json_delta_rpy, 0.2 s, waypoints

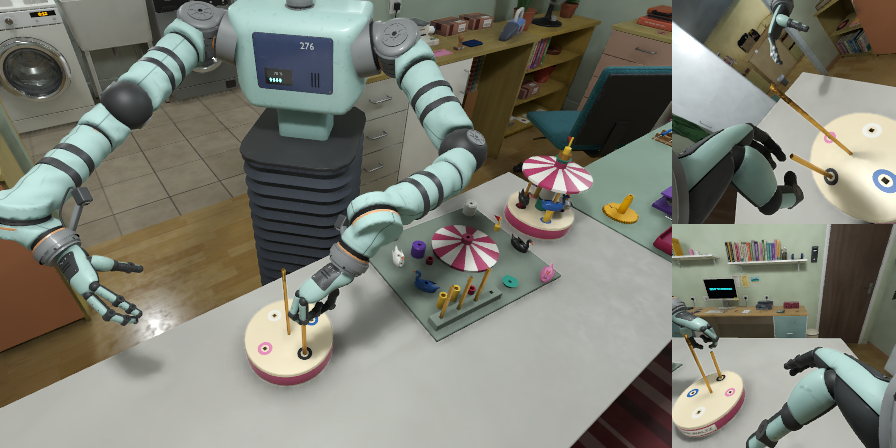R 646 -121 200, -35 62 -70, 88 47 -2, 81, tips 13 -10 103, 18 89 104, 3 90 105. L 605 165 150, 8 -2 -100, -72 69 -8, 9, tips 15 -24 91, 15 -55 92, 5 -37 62. Base. Camera 1002 263 711, -75 -12 -65, -18 98 2

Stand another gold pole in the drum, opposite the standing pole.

{"right": {"position": {"x": -0.7, "y": 1.3, "z": 0.4}, "rotation": {"roll": -0.1, "pitch": 0.0, "yaw": 0.0}, "thumb": {"thumb_x": -0.2, "thumb_y": 0.1, "thumb_z": 0.0}, "index": {"index_x": 0.0, "index_y": -0.1, "index_z": 0.0}, "middle": {"middle_x": 0.0, "middle_y": -0.1, "middle_z": 0.0}}, "left": {"position": {"x": -73.0, "y": 118.6, "z": 0.0}, "rotation": {"roll": -0.1, "pitch": 0.1, "yaw": 0.3}, "thumb": {"thumb_x": 0.1, "thumb_y": 0.7, "thumb_z": 0.0}, "index": {"index_x": 0.0, "index_y": 0.1, "index_z": -0.1}, "middle": {"middle_x": 0.0, "middle_y": -0.1, "middle_z": 0.2}}, "base": {"forward": 0.2, "left": -0.3, "turn_left": -0.1}}
